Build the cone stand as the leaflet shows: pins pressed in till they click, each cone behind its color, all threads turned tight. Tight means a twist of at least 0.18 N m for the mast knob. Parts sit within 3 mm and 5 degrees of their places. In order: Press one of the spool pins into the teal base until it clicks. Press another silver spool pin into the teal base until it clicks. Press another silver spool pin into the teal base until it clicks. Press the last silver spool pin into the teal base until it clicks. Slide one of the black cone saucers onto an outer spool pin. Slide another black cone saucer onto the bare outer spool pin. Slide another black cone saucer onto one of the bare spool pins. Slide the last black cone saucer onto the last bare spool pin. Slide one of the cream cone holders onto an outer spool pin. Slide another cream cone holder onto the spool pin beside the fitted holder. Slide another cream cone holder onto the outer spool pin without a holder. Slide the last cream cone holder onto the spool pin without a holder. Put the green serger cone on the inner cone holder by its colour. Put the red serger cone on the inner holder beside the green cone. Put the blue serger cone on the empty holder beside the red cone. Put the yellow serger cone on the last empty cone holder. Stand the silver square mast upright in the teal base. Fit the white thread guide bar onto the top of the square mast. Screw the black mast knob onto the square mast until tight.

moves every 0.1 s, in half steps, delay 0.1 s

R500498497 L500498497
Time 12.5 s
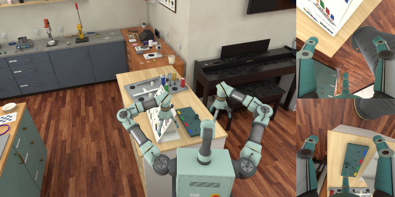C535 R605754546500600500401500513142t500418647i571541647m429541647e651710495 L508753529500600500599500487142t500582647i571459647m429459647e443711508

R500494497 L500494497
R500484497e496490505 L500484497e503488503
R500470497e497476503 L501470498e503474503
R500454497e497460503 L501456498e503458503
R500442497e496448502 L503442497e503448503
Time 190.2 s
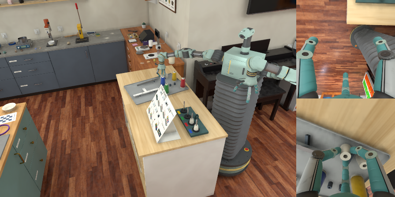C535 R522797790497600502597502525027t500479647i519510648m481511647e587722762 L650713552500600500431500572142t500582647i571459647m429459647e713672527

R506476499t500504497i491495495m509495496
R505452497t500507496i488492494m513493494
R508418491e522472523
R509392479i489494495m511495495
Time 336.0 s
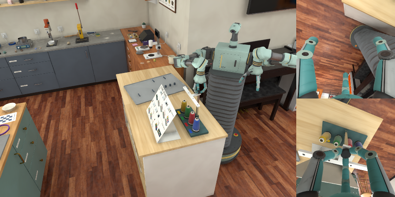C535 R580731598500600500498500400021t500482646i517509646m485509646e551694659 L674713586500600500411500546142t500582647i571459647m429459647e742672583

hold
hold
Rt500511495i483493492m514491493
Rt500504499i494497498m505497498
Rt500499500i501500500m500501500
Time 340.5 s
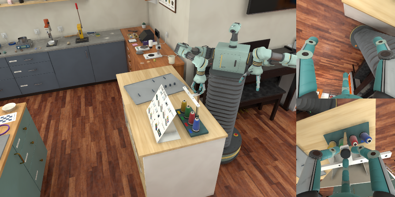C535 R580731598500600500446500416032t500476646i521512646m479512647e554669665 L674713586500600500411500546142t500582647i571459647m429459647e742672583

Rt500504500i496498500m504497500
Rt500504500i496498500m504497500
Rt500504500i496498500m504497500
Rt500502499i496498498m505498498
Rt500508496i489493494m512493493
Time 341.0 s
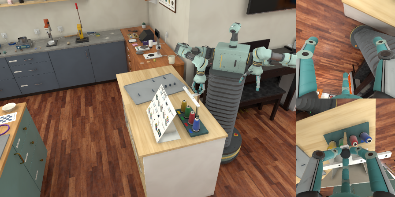C535 R580731598500600500445500416024t500480647i517510647m483510647e554669665 L674713586500600500411500546142t500582647i571459647m429459647e742672583

Rt500514493i482489489m519489488
Rt500515492i481489488m519489488
R502498504500508500500
R502496504500546500500t500514493i481490489e499512492
R502496504500590500500
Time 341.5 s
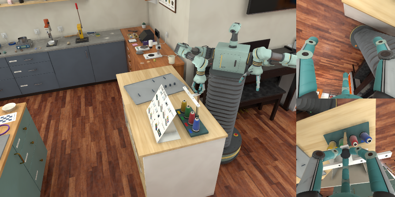C535 R580731598500600500445500417021t500481645i516509646m484509646e554669665 L674713586500600500411500546142t500582647i571459647m429459647e742672583

R500496503500624500500
R500496503500640500500
R500496503498646499500
R500496503497648500500
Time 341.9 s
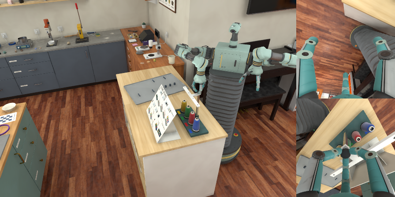C535 R580731598500600500409500459021t500481646i516509646m485509646e554671664 L674713586500600500411500546142t500582647i571459647m429459647e742672583

R500498503499648502500
R500498503500648500500
R500496503500650500500
R500496503500650500500
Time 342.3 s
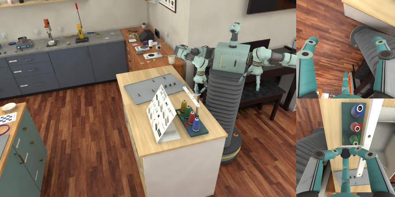C535 R580731598500600500408500538021t500481645i516509646m485509646e553673664 L674713586500600500411500546142t500582647i571459647m429459647e742672583

R500496503500650500500
R500498503499650502500
R500496503499650502500e496526492
R500496503499648502500
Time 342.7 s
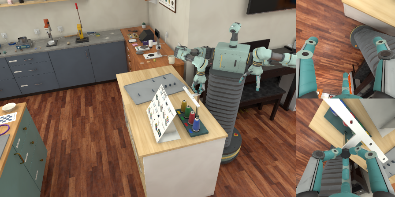C535 R580731598500600501465500594021t500481646i516509646m485509646e552676663 L674713586500600500411500546142t500582647i571459647m429459647e742672583

R500496503498648499500
R500496503498648499500
R500498503500650500500
R500498503499650502500
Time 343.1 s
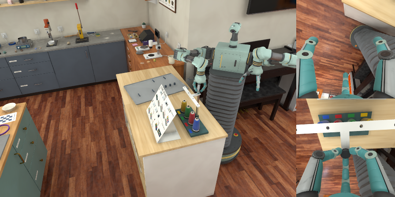C535 R580731598500600500544500590021t500481646i516509646m485509646e551680663 L674713586500600500411500546142t500582647i571459647m429459647e742671583

R500498503499650502500
R502496504500650500500
R499496504500650500500
R500496503500648500500
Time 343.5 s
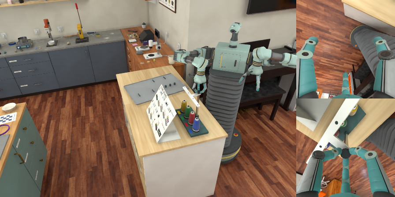C535 R580731598500600500596500528021t500481646i516509646m485509646e551683662 L674713586500600500411500546142t500582647i571459647m429459647e742671583

R500496503500648500500
R500498503500648500500m517489489
R502498504500650500500e503536487
R502498504499650502500
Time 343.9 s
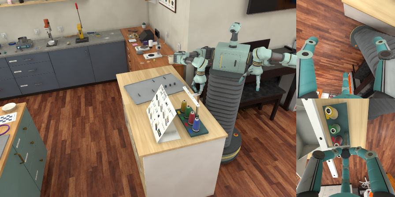C535 R580731598500600500586500450021t500481646i516509646m485509646e550687661 L674713586500600500411500546142t500582647i571459647m429459647e742671583

R502498504499650502500
R500496503500642500500
R500496503498604499500
hold
